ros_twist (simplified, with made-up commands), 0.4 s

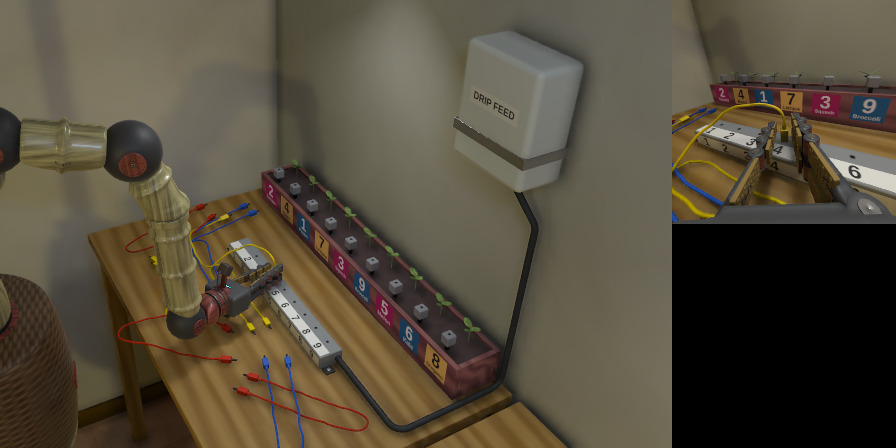R 663 148 65, 80 58 -14, 59 -81 1, 24. Base. Camera 345 -1210 1141, 28 78 -56, 95 -31 3

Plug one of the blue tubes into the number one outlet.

twist: {linear: {x: -0.085, y: -0.062, z: 0.024}, angular: {x: 0.00, y: 0.00, z: 0.02}}
gripper: {position: 0.024}
cmd_vel: {linear: {x: 0.000, y: 0.000}, angular: {z: 0.000}}
